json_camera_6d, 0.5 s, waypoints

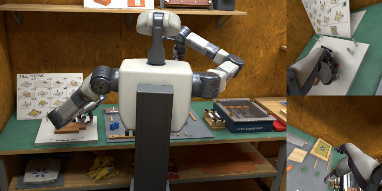R 195 -191 1815, -4 93 36, 4 -36 93, 96, tips 15 -12 123, 21 106 124, 4 106 125, -13 107 122, -28 104 102. L -356 172 1866, -3 93 36, 93 16 -34, 12, tips 17 -28 106, 18 -66 107, 7 -43 75, -10 -40 66, -22 -39 60. Base. Camera 869, 4 -93 -36
{"right": {"position": [0.195, -0.191, 1.815], "rotation": [-0.998, -0.049, 0.026, 0.042, -0.355, 0.934], "gripper": 0.096, "thumb": [0.015, -0.012, 0.123], "index": [0.021, 0.106, 0.124], "middle": [0.004, 0.106, 0.125], "ring": [-0.013, 0.107, 0.122], "little": [-0.028, 0.104, 0.102]}, "left": {"position": [-0.356, 0.172, 1.866], "rotation": [0.371, -0.321, 0.871, 0.928, 0.159, -0.337], "gripper": 0.012, "thumb": [0.017, -0.028, 0.106], "index": [0.018, -0.066, 0.107], "middle": [0.007, -0.043, 0.075], "ring": [-0.010, -0.040, 0.066], "little": [-0.022, -0.039, 0.060]}, "base": [0.000, 0.000, 0.000]}

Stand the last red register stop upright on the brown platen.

{"right": {"position": [0.196, -0.191, 1.816], "rotation": [-0.998, -0.050, 0.026, 0.042, -0.355, 0.934], "gripper": 0.096, "thumb": [0.015, -0.012, 0.123], "index": [0.021, 0.106, 0.124], "middle": [0.004, 0.106, 0.125], "ring": [-0.013, 0.107, 0.122], "little": [-0.028, 0.104, 0.102]}, "left": {"position": [-0.357, 0.185, 1.870], "rotation": [0.371, -0.321, 0.871, 0.928, 0.159, -0.337], "gripper": 0.012, "thumb": [0.017, -0.027, 0.106], "index": [0.018, -0.066, 0.107], "middle": [0.007, -0.043, 0.075], "ring": [-0.010, -0.040, 0.066], "little": [-0.021, -0.039, 0.060]}, "base": [0.000, 0.000, 0.000]}
